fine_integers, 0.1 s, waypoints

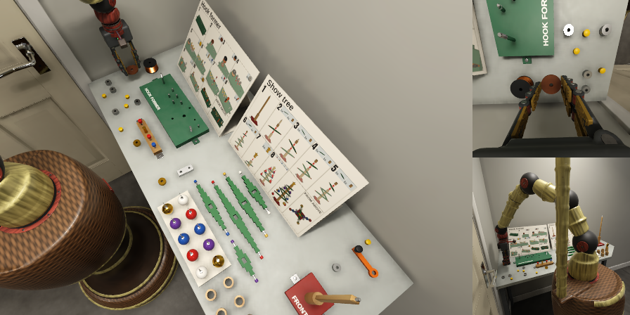R 545 334 75, -1 0 -100, -99 16 1, 45. Base. Camera 289 -555 877, 32 33 -89, 73 -68 1
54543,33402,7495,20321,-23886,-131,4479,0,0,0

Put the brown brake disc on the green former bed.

55863,31041,9002,20178,-23981,-98,3606,-1,2,2
